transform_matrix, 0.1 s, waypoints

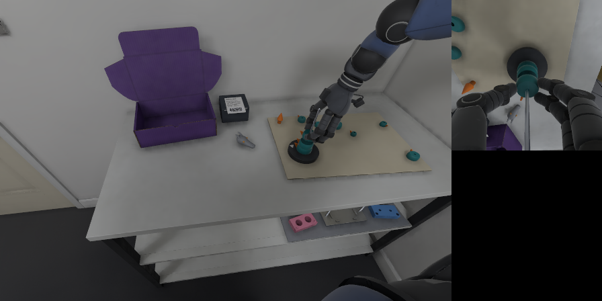R 601 -421 117, 6 27 -96, -96 27 1, 33, tips 0 -29 177, 15 28 178, -15 25 178. Base. Camera 133 -24 593, 67 -14 -73, -21 -98 0
matrix: -0.259 -0.964 0.063 0.601 -0.925 0.266 0.270 -0.421 -0.277 0.012 -0.961 0.117; gripper: 0.033; thumb: 0.000 -0.029 0.177; index: 0.015 0.028 0.178; middle: -0.015 0.025 0.178
base: 0.000 0.000 0.000

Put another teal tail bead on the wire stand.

matrix: -0.264 -0.962 0.069 0.601 -0.924 0.273 0.269 -0.421 -0.277 0.008 -0.961 0.099; gripper: 0.019; thumb: 0.000 -0.022 0.175; index: 0.015 0.022 0.176; middle: -0.015 0.020 0.176
base: 0.000 0.001 0.001
